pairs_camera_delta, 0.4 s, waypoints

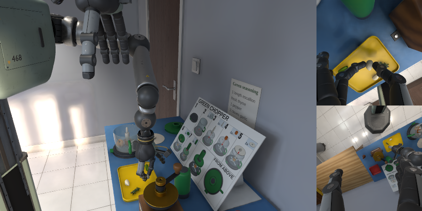R -103 -84 387, 0 94 35, 10 -35 93, 126, tips 0 -75 145, 23 74 147, 0 74 147, -23 74 147. L -43 264 770, 1 94 35, -47 31 -83, 14, tips 0 17 145, 23 -95 135, 0 -15 146, -23 -94 136. Base. Camera 1436, -1 -94 -35

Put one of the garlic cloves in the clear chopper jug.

R: position x=+0 y=-1 z=+2 rotation rx=-0.1 ry=+0.0 rz=+0.0 | L: position x=-44 y=-119 z=+106 rotation rx=+0.3 ry=-8.1 rz=-3.1 grip=-14 thumb thumb_x=+0 thumb_y=-3 thumb_z=-1 index index_x=+0 index_y=+0 index_z=-1 middle middle_x=+0 middle_y=+5 middle_z=-2 ring ring_x=+0 ring_y=+0 ring_z=+0 | base forward=+0 left=+0 turn_left=+0.0
